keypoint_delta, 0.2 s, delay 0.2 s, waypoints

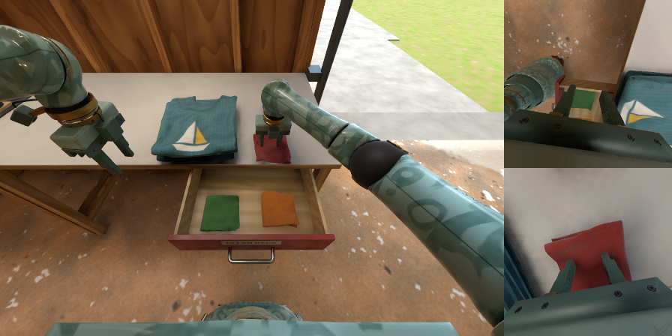R 67 458 481, 0 99 17, 100 0 0, 49. L -305 315 271, 0 100 0, 8 0 100, 45. Base. Head 0 52. Camera 1296, 0 78 62, 100 0 0

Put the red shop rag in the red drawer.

R500500485500500500500500500 L501499500 B500500500 E500497
